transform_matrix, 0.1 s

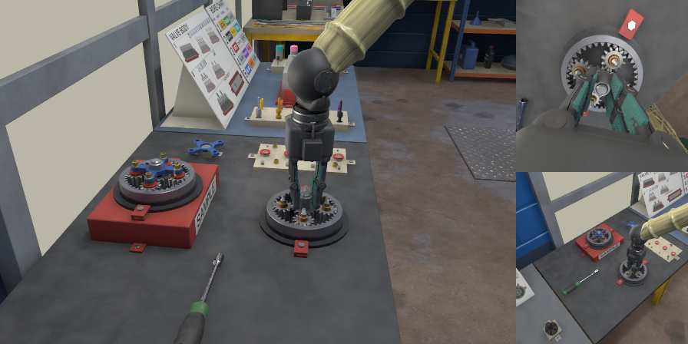R 641 -253 61, 0 1 -100, -91 -41 -1, 24. Base. Camera 456 475 509, 32 -82 -47, -93 -36 0
matrix: 0.406 -0.914 0.004 0.641 -0.914 -0.406 0.007 -0.253 -0.005 -0.007 -1.000 0.061; gripper: 0.024
base: 0.000 0.000 0.000

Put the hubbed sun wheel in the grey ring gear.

matrix: 0.407 -0.914 0.012 0.640 -0.914 -0.407 0.005 -0.254 0.001 -0.013 -1.000 0.061; gripper: 0.035
